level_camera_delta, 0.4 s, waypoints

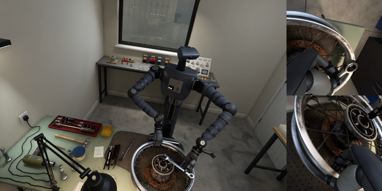R 242 1059 916, -3 99 13, 15 13 -98, 15, tips 20 35 123, 16 64 125, 4 66 126, -12 63 121, -27 59 109. L 376 947 603, -71 12 -70, -12 -99 -4, 0, tips 18 -40 123, 21 -53 126, 6 -53 125, -13 -53 121, -27 -47 108. Base. Camera 1157, 6 54 84, 99 -11 0

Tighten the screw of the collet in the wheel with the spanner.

R497501500505502500485t501538479i503474490m501484494r501495499l500500500 L495498506500497501500t504457472i497530484m499513493r501506498l500500500 B500500500
